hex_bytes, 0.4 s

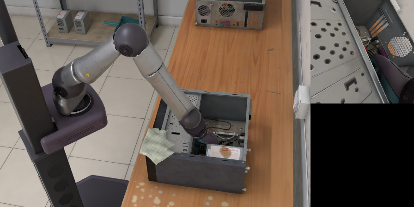R 98 1214 984, -24 96 -11, 90 26 34, 4, tips 14 33 124, 16 57 124, 6 48 65, -10 41 59, -22 41 52. Camera 1252, -5 69 72, 100 7 0

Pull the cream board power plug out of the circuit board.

80C7F47998008007FEFFF8008008008008008008008008007FF8117EE800800800
